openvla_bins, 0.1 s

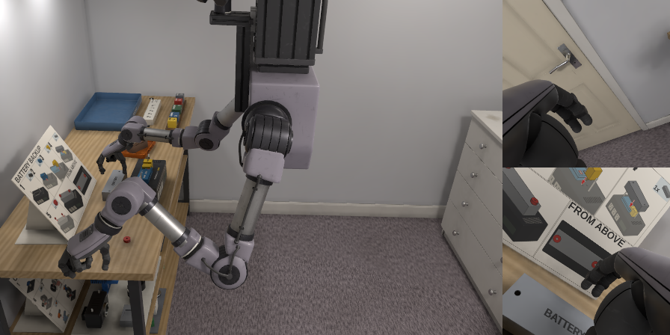R -562 14 1963, -3 87 50, -100 -4 0, 71, tips 15 3 124, 24 90 126, 5 90 125, -11 40 66, -27 38 59. L -400 248 1183, -3 87 49, 96 -11 25, 60, tips 15 -9 124, 24 -84 125, 5 -84 125, -11 -40 66, -27 -37 59. Base. Camera 1099, 4 -87 -50

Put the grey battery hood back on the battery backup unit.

128 132 130 128 128 128 190 128 128 128 128 128 128 128 128 128 128 128 128 128 128 128 128 128 128 128 128 128 160 128 128 128 128 128 128 128 128 128 128 128 128 128 128 128 128 128 128
